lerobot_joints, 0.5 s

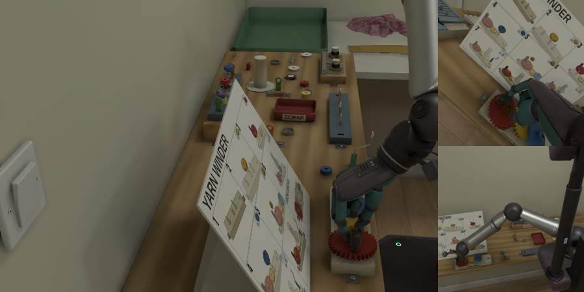R joints -64 74 26 58 104 -57 -73, 319 624 60, 0 1 -100, 99 17 0, 1, tips 0 36 124, 30 58 125, 7 45 70, -10 42 62, -22 40 57. Torso joints 810. Base. Camera 407 1445 673, 15 -86 -48, -99 -15 -3
{"j1.pos": -63.5, "j2.pos": 74.0, "j3.pos": 25.7, "j4.pos": 57.5, "j5.pos": 103.6, "j6.pos": -56.7, "j7.pos": -72.5, "grip.pos": 1, "thumb_x.pos": -0.5, "thumb_y.pos": 35.5, "thumb_z.pos": 123.5, "index_x.pos": 29.6, "index_y.pos": 57.8, "index_z.pos": 124.6, "middle_x.pos": 6.5, "middle_y.pos": 44.5, "middle_z.pos": 70.4, "ring_x.pos": -9.7, "ring_y.pos": 42.1, "ring_z.pos": 61.9, "little_x.pos": -21.7, "little_y.pos": 40.5, "little_z.pos": 56.6, "t1.pos": 809.6, "forward.pos": 0.0, "left.pos": 0.0, "turn_left.pos": 0.0}

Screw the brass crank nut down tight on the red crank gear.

{"j1.pos": -63.5, "j2.pos": 74.0, "j3.pos": 25.7, "j4.pos": 57.5, "j5.pos": 103.6, "j6.pos": -56.7, "j7.pos": -72.5, "grip.pos": 0, "thumb_x.pos": 12.0, "thumb_y.pos": 40.6, "thumb_z.pos": 122.2, "index_x.pos": 21.8, "index_y.pos": 51.8, "index_z.pos": 122.6, "middle_x.pos": 6.5, "middle_y.pos": 44.5, "middle_z.pos": 70.0, "ring_x.pos": -9.7, "ring_y.pos": 42.1, "ring_z.pos": 61.9, "little_x.pos": -21.5, "little_y.pos": 40.5, "little_z.pos": 56.7, "t1.pos": 809.6, "forward.pos": -0.1, "left.pos": 0.1, "turn_left.pos": 0.0}
